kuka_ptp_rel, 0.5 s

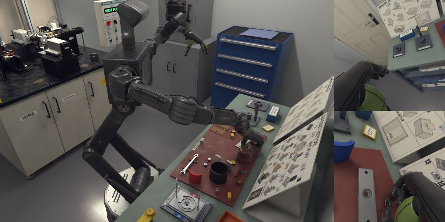R joints 88 32 -114 72 74 -33 36, 634 -175 11, -1 0 -100, 95 31 -1, 12, tips 18 28 107, 18 66 108, 7 44 74, -10 40 66, -21 39 60. L joints 81 83 -40 137 90 -97 52, 334 303 306, 0 0 -100, -100 0 0, 96, tips 15 12 123, 21 -106 124, 4 -106 125, -13 -107 122, -28 -104 102. Torso joints 440. Base. Camera 376 -1083 775, -13 84 -53, 99 15 -1

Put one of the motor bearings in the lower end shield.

R: PTP_REL {A1 -0.06, A2 0.08, A3 -0.04, A4 0.09, A5 -0.15, A6 0.07, A7 0.12}
R: GRIP(4.4)
R: SET_thumb({thumb_x 0.1, thumb_y 5.2, thumb_z 0.0})
R: SET_index({index_x 1.0, index_y -5.1, index_z 0.0})
L: PTP_REL {A1 0.05, A2 -0.06, A3 0.01, A4 -0.04, A5 0.02, A6 -0.08, A7 0.01}
